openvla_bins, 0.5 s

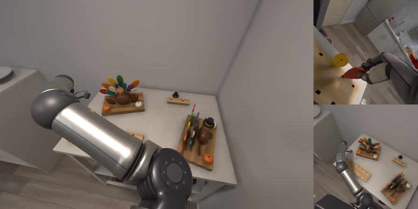R -388 105 562, -1 70 71, -16 70 -69, 1, tips 13 31 104, 20 44 106, 6 44 105, -8 34 51. Base. Head -78 45. Camera 1455, 0 -71 -71

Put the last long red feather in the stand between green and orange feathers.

159 75 127 123 181 168 0 128 128 128 128 128 128 128 128 128 128 128 126 128 128 128 128 128
